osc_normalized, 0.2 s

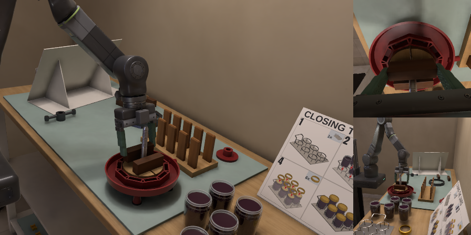R 458 -259 126, 0 -24 -97, 100 1 0, 91. Base. Camera -44 -929 600, 63 66 -40, 75 -66 10

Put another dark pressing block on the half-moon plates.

[-0.003, -0.014, -0.042, 0.000, 0.000, 0.000, -0.47, 0.000, 0.000, 0.000]
